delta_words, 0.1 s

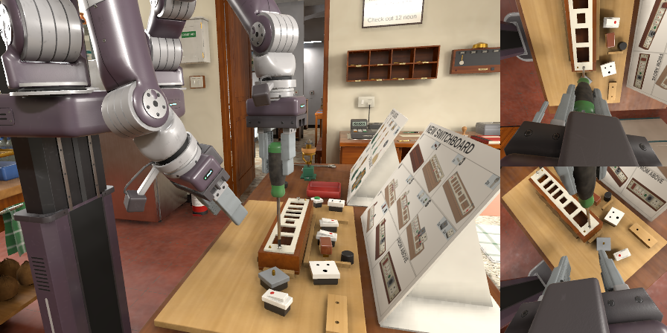R -47 200 506, 44 79 42, 68 1 -74, 50. L 45 141 563, 2 100 1, 87 -1 -49, 30. Base. Camera 363, -1 24 97, 100 3 0

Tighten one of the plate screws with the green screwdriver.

R right 0 L down 6 cw 2 close 10 B500500500
